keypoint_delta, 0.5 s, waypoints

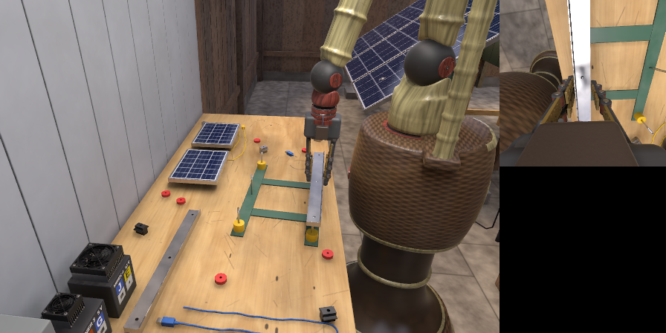R 189 502 881, 0 100 0, -98 0 20, 33. Base. Camera 584, 0 47 88, 100 1 0

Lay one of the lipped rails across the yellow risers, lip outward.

R500508500488500502512500498 B500501500
